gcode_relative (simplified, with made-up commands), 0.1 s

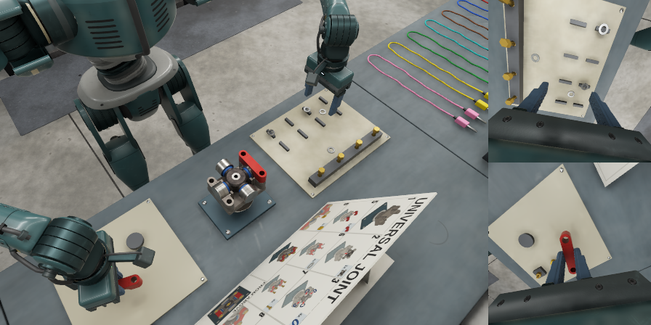R 503 -301 86, 1 0 -100, 94 -34 1, 18. L 413 333 92, 1 1 -100, -100 1 -1, 79. Base. Camera 761 -211 716, -43 35 -83, 62 78 1

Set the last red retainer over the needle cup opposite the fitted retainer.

T1 G91 G1 X-2.1 Y19.9 Z9.4 A-0.1 B0.0 C-6.3 S10.4
T2 G91 G1 X-3.5 Y12.2 Z-13.7 A0.2 B-0.2 C0.0 S43.2
